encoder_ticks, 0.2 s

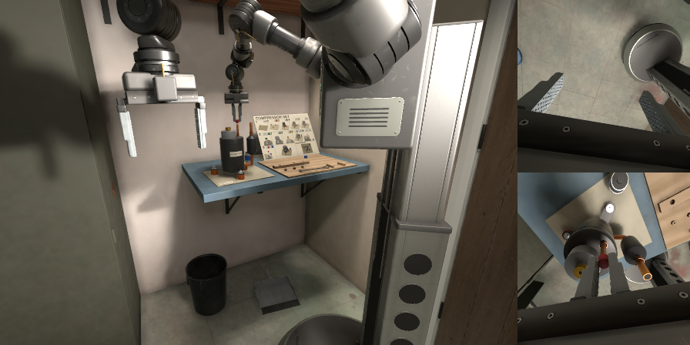R joints 123 -5 119 98 60 29 66, 513 -456 275, 0 0 -100, -92 -39 0, 15. L joints 135 44 -126 133 -67 22 -53, 402 300 283, 0 0 -100, -73 -69 0, 110. Torso joints 796. Base. Camera 145 687 356, 22 -93 -28, -97 -22 -3
3451,1987,3406,3159,2730,2383,2793,15,3588,2546,620,3562,1284,2295,1443,110,796,0,0,2048

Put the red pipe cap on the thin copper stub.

3444,1988,3409,3159,2727,2375,2792,10,3588,2546,620,3562,1284,2295,1443,110,796,0,0,2048
